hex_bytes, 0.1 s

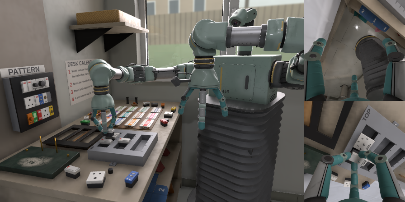R -203 306 764, 0 100 0, 96 0 -28, 22, tips 0 -18 146, 18 10 147, -16 9 147. L 153 200 589, 0 100 0, -71 0 70, 142, tips 0 82 147, 71 -41 147, -71 -41 147. Base. Camera 398, -1 24 97, 100 3 0

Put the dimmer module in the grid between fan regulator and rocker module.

7FF8038048097F4802F238008008008008008008008008007FD8047FE800800800000800800800800800800800800800800800800
